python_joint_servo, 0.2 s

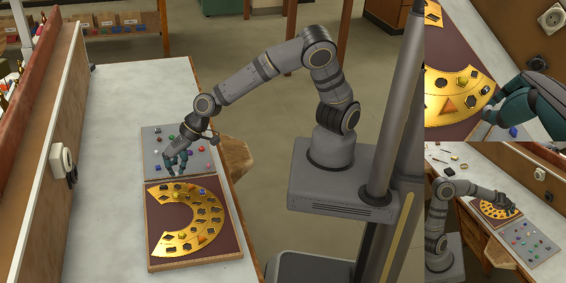R joints -55 22 -37 109 53 23 -54, 490 222 52, 0 0 -100, 82 57 0, 3, tips 13 28 105, 13 49 106, 6 37 56. Torso joints 532. Base. Camera 154 1106 808, 20 -79 -57, -97 -23 -3
arm.servo_j([-0.966, 0.385, -0.638, 1.908, 0.926, 0.405, -0.942])
arm.gripper.move(0.003)
arm.move_thumb(0.013, 0.028, 0.105)
arm.move_index(0.013, 0.049, 0.106)
arm.move_middle(0.006, 0.037, 0.056)
torso.move(0.532)
base.move(0.000, 0.000, 0.000)

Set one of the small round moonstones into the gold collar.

arm.servo_j([-1.163, 0.370, -0.685, 1.961, 0.836, 0.330, -0.751])
arm.gripper.move(0.000)
arm.move_thumb(0.015, 0.036, 0.103)
arm.move_index(0.014, 0.042, 0.103)
arm.move_middle(0.006, 0.038, 0.055)
